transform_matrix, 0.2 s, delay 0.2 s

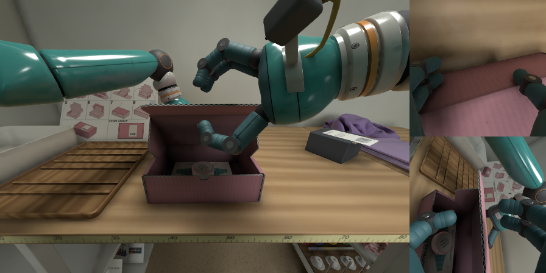R 404 8 209, 45 84 -30, 55 0 83, 48, tips 0 -33 130, 12 30 131, -12 34 134. L 582 44 55, -3 -31 -95, -11 -94 31, 90, tips 0 54 145, 12 -53 146, -12 -53 147. Base. Head 0 22. Camera 201 0 242, 93 0 -37, 0 -100 0
right matrix: -0.703 0.550 0.450 0.404 0.540 0.003 0.842 0.008 0.462 0.835 -0.299 0.209; gripper: 0.048; thumb: 0.000 -0.033 0.130; index: 0.012 0.030 0.131; middle: -0.012 0.034 0.134
left matrix: 0.993 -0.109 -0.034 0.582 -0.114 -0.944 -0.309 0.044 0.002 0.310 -0.951 0.055; gripper: 0.090; thumb: 0.000 0.054 0.145; index: 0.012 -0.053 0.146; middle: -0.012 -0.053 0.147
base: 0.000 0.000 0.000
head: 0.000 0.384

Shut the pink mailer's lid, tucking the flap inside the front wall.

right matrix: -0.649 0.648 0.399 0.421 0.532 0.012 0.847 0.009 0.543 0.762 -0.352 0.256; gripper: 0.040; thumb: 0.000 -0.028 0.129; index: 0.012 0.026 0.130; middle: -0.012 0.029 0.131
left matrix: 0.993 -0.110 -0.034 0.582 -0.115 -0.944 -0.309 0.044 0.002 0.311 -0.951 0.055; thumb: 0.000 0.055 0.146
